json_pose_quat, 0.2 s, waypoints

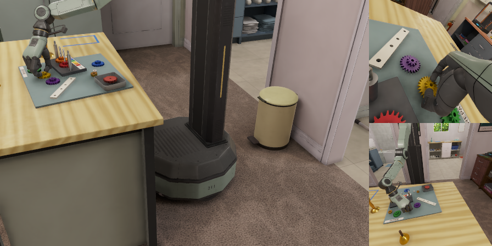R 703 -65 758, -5 5 -100, 72 69 0, 11, tips 23 34 129, 24 76 131, 8 52 80, -13 49 71. Base. Camera 823 1520 1418, -40 -75 -52, -89 45 2
{"arm": {"position": [0.703, -0.065, 0.758], "rotation": [0.033, -0.393, -0.919, -0.012], "gripper": 0.011, "thumb": [0.023, 0.034, 0.129], "index": [0.024, 0.076, 0.131], "middle": [0.008, 0.052, 0.080], "ring": [-0.013, 0.049, 0.071]}, "base": [0.000, 0.000, 0.000]}

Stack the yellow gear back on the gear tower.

{"arm": {"position": [0.702, -0.066, 0.773], "gripper": 0.000, "thumb": [0.023, 0.043, 0.125], "index": [0.025, 0.066, 0.127], "middle": [0.008, 0.052, 0.078], "ring": [-0.013, 0.050, 0.068]}, "base": [0.000, 0.000, -0.001]}
